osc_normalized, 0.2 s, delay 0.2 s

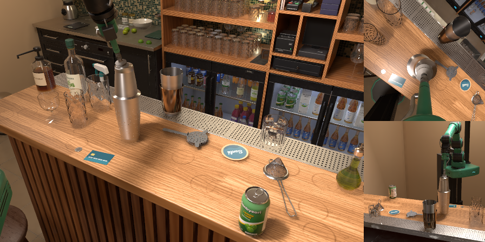R 471 -383 272, 26 -22 -94, 0 -97 22, 40. Camera -454 -335 631, 82 -21 -52, -25 -97 0

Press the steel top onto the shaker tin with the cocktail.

[-0.012, 0.015, 0.066, 0.000, 0.000, 0.000, -1.00]
